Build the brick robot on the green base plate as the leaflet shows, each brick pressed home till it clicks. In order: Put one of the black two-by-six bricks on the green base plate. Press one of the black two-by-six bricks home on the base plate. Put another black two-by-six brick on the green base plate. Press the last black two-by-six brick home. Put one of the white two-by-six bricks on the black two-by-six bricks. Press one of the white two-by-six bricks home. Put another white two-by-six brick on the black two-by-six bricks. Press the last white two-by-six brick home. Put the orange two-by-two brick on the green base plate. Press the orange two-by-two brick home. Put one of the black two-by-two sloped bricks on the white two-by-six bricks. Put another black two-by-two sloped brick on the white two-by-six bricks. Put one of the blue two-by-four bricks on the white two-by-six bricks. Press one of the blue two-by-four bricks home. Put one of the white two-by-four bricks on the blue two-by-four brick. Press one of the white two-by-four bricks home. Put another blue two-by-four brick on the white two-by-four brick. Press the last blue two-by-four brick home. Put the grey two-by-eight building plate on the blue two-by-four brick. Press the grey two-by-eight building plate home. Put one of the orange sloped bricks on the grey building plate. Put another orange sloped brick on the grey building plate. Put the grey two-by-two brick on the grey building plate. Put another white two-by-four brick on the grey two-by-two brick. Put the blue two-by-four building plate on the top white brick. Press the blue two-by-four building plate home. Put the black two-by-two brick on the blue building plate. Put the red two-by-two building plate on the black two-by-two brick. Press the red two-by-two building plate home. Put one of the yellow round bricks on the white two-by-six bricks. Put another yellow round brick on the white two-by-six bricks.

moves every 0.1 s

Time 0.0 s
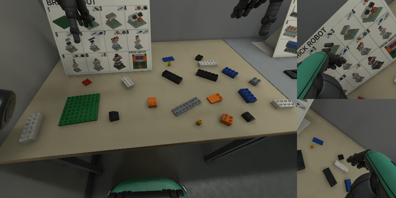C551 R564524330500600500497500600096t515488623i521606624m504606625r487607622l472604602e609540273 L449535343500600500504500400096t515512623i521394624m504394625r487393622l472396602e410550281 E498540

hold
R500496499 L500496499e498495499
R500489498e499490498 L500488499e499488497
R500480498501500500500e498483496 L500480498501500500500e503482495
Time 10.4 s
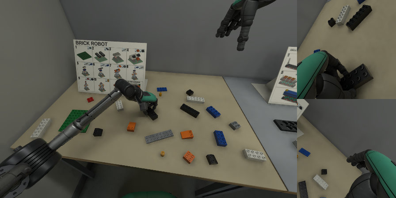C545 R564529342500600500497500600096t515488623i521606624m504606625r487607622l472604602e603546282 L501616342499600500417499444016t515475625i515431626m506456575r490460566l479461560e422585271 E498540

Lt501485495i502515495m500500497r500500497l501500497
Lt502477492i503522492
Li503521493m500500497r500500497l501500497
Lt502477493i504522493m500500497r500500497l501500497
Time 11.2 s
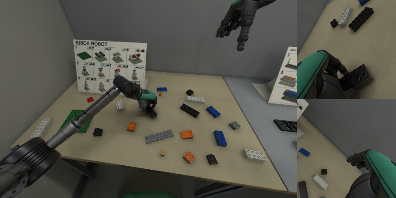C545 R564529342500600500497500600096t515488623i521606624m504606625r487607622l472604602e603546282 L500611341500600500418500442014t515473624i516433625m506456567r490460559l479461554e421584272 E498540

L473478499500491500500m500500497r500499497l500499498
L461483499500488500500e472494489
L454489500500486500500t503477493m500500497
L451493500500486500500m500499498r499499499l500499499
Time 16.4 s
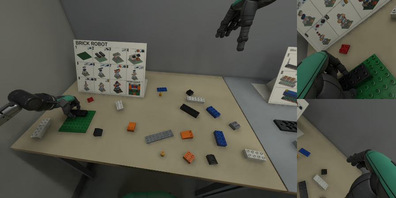C545 R564529342500600500497500600096t515488623i521606624m504606625r487607622l472604602e603546282 L407613337500600500492500400017t516475624i515430625m506455563r490457556l478458551e379566231 E498540

hold
hold
Lt500502500m500501503r500502502l500501502
Lt499502500m500501507r500501504l500501503
L500499500i500499500m500502507r500503504l501502506
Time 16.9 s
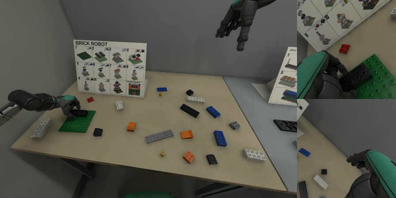C545 R564529342500600500497500600096t515488623i521606624m504606625r487607622l472604602e603546282 L407613337500600500492500400020t516478624i515429625m506456568r490458559l478459553e379566231 E498540

L500492500m500500506r500501506l500501504
L500481500m500500502r500501503
L500480500500504500500m500500502r500500502l500500502
L500489500500511500500m500500502r500500502
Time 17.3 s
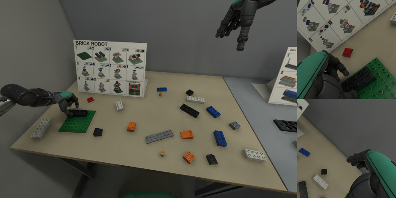C545 R564529342500600500497500600096t515488623i521606624m504606625r487607622l472604602e603546282 L407607337500600500487500401021t516478624i515428625m506457572r490460563l478460557e378563232 E498540

L500497500500516500500l501500502
L500500500500519500500m500499502r500500502
L501499500501521500500r500500502
L501499500501523499500l500501501
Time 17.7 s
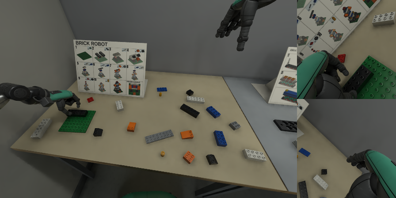C545 R564529342500600500497500600096t515488623i521606624m504606625r487607622l472604602e603546282 L407607336500600500459500409021t516478624i515428625m507456574r490460565l479460559e378562233 E498540

L501500500500523500500
L501500501500522500500
L500499501500520500500
L500500500500518500500
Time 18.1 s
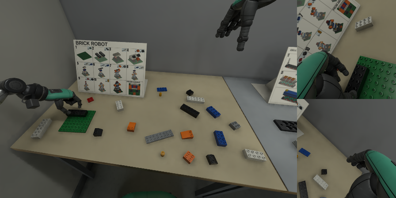C545 R564529342500600500497500600096t515488623i521606624m504606625r487607622l472604602e603546282 L408607337500600500432500427021t516478624i515428625m507456574r490460566l478461559e380565238 E498540

L501500500500513500500l501500500
L501499500500506500500
hold
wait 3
L499501500
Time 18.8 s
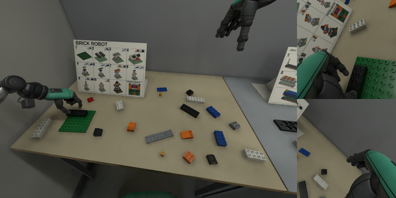C545 R564529342500600500497500600096t515488623i521606624m504606625r487607622l472604602e603546282 L408607337500600500426500433021t516478624i515428625m507456574r490460566l479461559e381566240 E498540

hold
hold
hold
Lt500495500i500505500
Lt499489500i500511500
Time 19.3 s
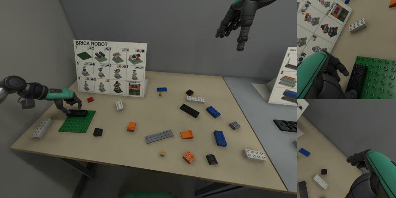C545 R564529342500600500497500600096t515488623i521606624m504606625r487607622l472604602e603546282 L408607337500600500426500433018t516476624i515430625m507456574r490460566l479461559e381566240 E498540

Lt499489500i500512500
Lt500495500i500504500
Lt501494499i501507498m500500499r500500499
Lt500500501i500503500m500501500r500500501
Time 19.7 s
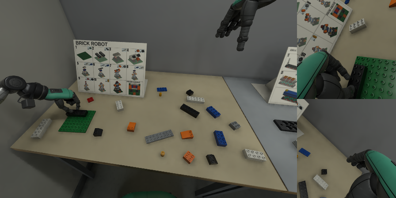C545 R564529342500600500497500600096t515488623i521606624m504606625r487607622l472604602e603546282 L408607337500600500426500433003t515466624i516441625m507456574r490460566l479461559e381566240 E498540

Lt500497500r500500501
Lt500496499i500503499r499500500
Lt501485495i502514495m500500497r500500497l500500498
Lt500499500i500499500m500499500r500500499l500500501
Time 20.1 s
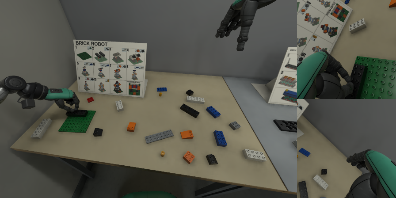C545 R564529342500600500497500600096t515488623i521606624m504606625r487607622l472604602e603546282 L408607337500600500426500433000t516460622i517448623m507457573r490460565l479461558e381566240 E498540

Lr500500501l500500501
L499502499l500500501
L500504499
L500505500
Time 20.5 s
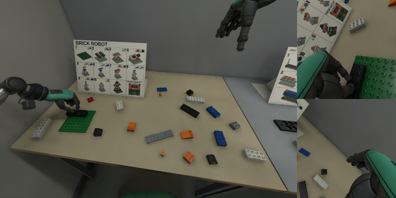C545 R564529342500600500497500600096t515488623i521606624m504606625r487607622l472604602e603546282 L408608337500600500426500433000t515464624i516442625m507456574r490460566l478461560e381566240 E498540

L500505500
L500507500500501501500
L500509500
L500512500t499501501
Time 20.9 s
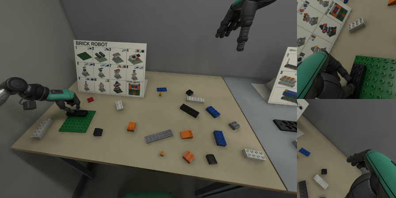C545 R564529342500600500497500600096t515488623i521606624m504606625r487607622l472604602e603546282 L407608337500600501425500434000t516464624i516443625m507456574r490460566l478461560e381567241 E498540

L499514500t500497500i500501500r500500499
L499516500t500492498i501505499m500501498r500500497l500500498
L499518500499500500500t500489497i501507498m500500497l501500497
L499520500t500491497i501505499m500500497r500500497
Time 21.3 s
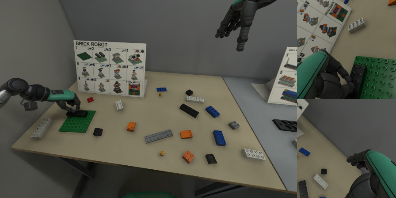C545 R564529342500600500497500600096t515488623i521606624m504606625r487607622l472604602e603546283 L408609338500600502425501434000t516459623i517448623m507456572r490460564l479461557e381567241 E498540

L498522499t500496499i500501500m500500497r500500497l501499497
L497522497t499505501i498493503m500500502r500500502l500500502
L498501501500500500500i498490504r500500502l500500502
R497500502 Li498489504
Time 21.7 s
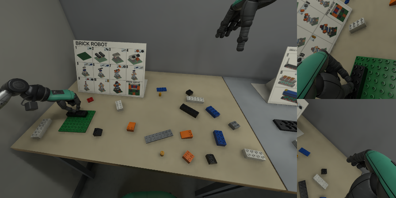C545 R564529342500600500497500600096t515488623i521606624m504606625r487607622l472604602e603546282 L408609338501600502425502433000t516462624i516443626m507456573r490460564l479461558e381567241 E498540

Lt499504501i498490503m500500502r500500502l500500502
Lt498504501i500500499
Lt498506502i500503499
Lt498507502
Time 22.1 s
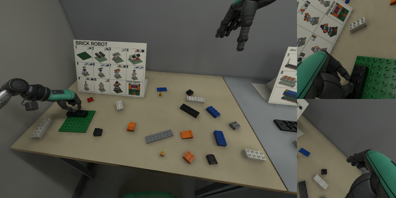C545 R564529342500600500497500600096t515488623i521606624m504606625r487607622l472604602e603546282 L408609338501600502425502433000t515461624i516441626m507456574r490460566l478461560e382568240 E498540

L503494500t499513501i500496499
L508484500t499521501i499489500
L521481501t500523499i499484500
L537486501500499500500t501512499i500487500
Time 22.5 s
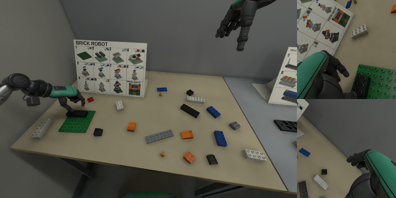C545 R564529342500600500497500600096t515488623i521606624m504606625r487607622l472604602e604546282 L415604338501600502426502433026t514483624i515429626m507456575r490460566l478461560e382567241 E498540

L549492502t501503500i500492500
L553495503
L554496503500499500500
L554497502t500499500
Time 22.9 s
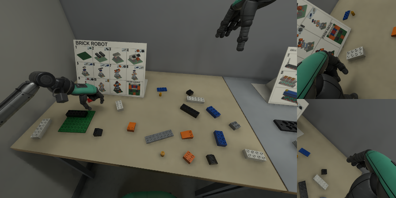C545 R564529342500600500497500600096t515488623i521606624m504606625r487607622l472604602e603546282 L438602340500600502427501432028t515483625i515424626m507456574r490460566l478461560e386571248 E498540

L554498502499499499500
L554499503
L554499503500499500500
L554499502
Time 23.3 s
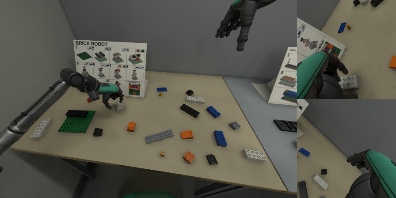C545 R564529342500600500497500600096t515488623i521606624m504606625r487607622l472604602e603546282 L462601341500600501428501431028t515483625i515424626m507456574r490460566l478461560e396577258 E498540

L554499502501499500500
L554500503
L554500503500499499500
L554500502
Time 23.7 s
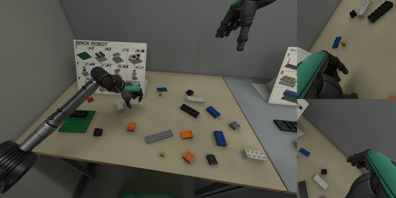C545 R564529342500600500497500600096t515488623i521606624m504606625r487607622l472604602e603546282 L486601343500600501429501430028t515483625i515424626m507456574r490460566l478461560e410581268 E498540

L554501502500499500500
L554501503
L554501503500499500500
L554501502
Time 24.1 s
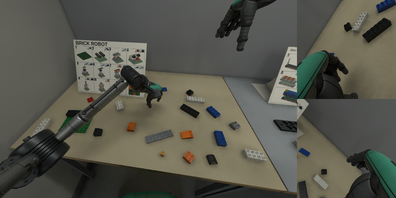C545 R564529342500600500497500600096t515488623i521606624m504606625r487607622l472604602e603546282 L510602344500600500430500429028t515483625i515424626m507456575r490460566l478461560e427581277 E498540

L554501502501499500500
L554502503501498500500
L554502503
L554503502500499499500e538482512
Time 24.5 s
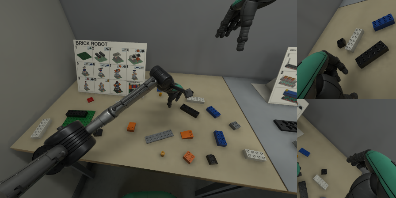C545 R564529342500600500497500600096t515488623i521606624m504606625r487607622l472604602e603546282 L534603345499600500431499428028t515483625i515424626m507456575r490460566l478461560e447578282 E498540

L551505502e532473515
L547506503500499499500e530469514
L540509502e528472510
L532512502e525478505
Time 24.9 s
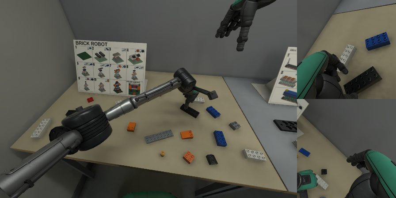C545 R564529342500600500497500600096t515488623i521606624m504606625r487607622l472604602e603546282 L553606346499600499432499427028t515483625i515424626m507456574r490460566l478461560e461566287 E498540

L519509502500499499500e517487501
L507503501e506495500
hold
hold
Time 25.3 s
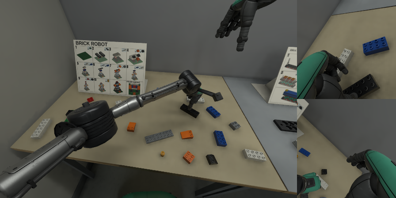C545 R564529342500600500497500600096t515488623i521606624m504606625r487607622l472604602e603546282 L557608346500600499432499426028t515483625i515424626m507456574r490460566l478461560e466562288 E498540

L493508496501500500500e489503502
L489516492501501500500e481504504
L492517494e486500504
L497514498e495497502
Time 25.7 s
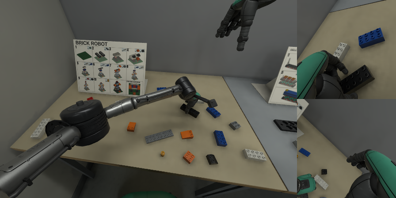C545 R564529342500600500497500600096t515488623i521606624m504606625r487607622l472604602e603546282 L554614344500600501432500427028t515483625i515424626m507456575r490460566l478461560e460562289 E498540

L499509499e499497501
L500503500
hold
hold
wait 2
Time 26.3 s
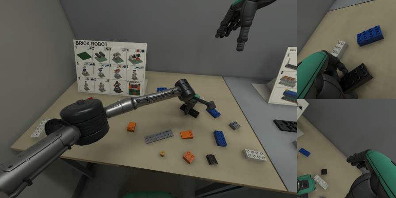C545 R564529342500600500497500600096t515488623i521606624m504606625r487607622l472604602e603546282 L554615344500600500432500427028t515483625i515424626m507456574r490460566l478461560e460562289 E498540

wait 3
Lt500494500i500506500
Lt500488500i500512500e499497502
Lt500488500i500513500
Lt500495500i500503500
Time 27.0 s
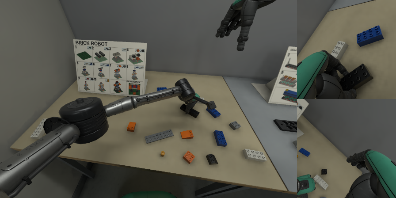C545 R564529342500600500497500600096t515488623i521606624m504606625r487607622l472604602e603546282 L554615344500600501432500427016t515475625i515432626m507456574r490460566l478461560e460561290 E498540

Lt500494498i501507498m500500499r500499499l501500499
L500500500t502484495i503516494m500500497r500500497l501500497
Lt502477492i504525491
Li503523492m500500497r500500497l501500497
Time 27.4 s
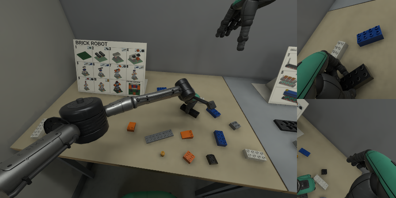C545 R564529342500600500497500600096t515488623i521606624m504606625r487607622l472604602e603546282 L554615344500600500432500427014t515474624i516434625m507456572r490460564l479461557e460561290 E498540

Lt502476492i503523492m500500497r500500497l501500497
Lm500500497r500500497e499495501
L498493500m500500497r500500497l500500498
L493481500500499500500m500500497r500500497l500500498e490487506
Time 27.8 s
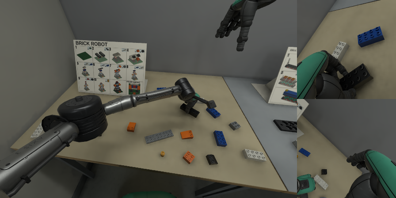C545 R564529342500600500497500600096t515488623i521606624m504606625r487607622l472604602e603546282 L553613344500600501432500427014t515474624i515433625m507456568r490460560l479461554e460559290 E498540

L483476500500498500500e479485509
L469478501500497500500m500500497r500499498l500499498e467489508
L457483501499496500500e457494505
L451486501499495500500m500500497e453496502
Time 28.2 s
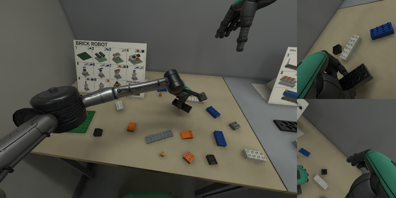C545 R564529342500600500497500600096t515488623i521606624m504606625r487607622l472604602e603546282 L539604345500600501436501423014t515474624i515433625m507456565r490460558l479460552e446555294 E498540

L448488501499495500500m500499498r500499499l500499499e452497498
L447489501499496500500e453496494
L447490501499496501500e455495491
L447492501499495501500r499499499l500499499e456496488
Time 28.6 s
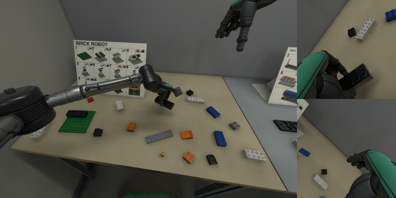C545 R564529342500600500497500600096t515488623i521606624m504606625r487607622l472604602e603546282 L516600345500600501441501419014t515474624i515433625m507455563r490459557l478459551e425553291 E498540

L448494502500495500500e459497486
L451497502500496500500e462496484
L458502501499496501500
L467508501499496501500
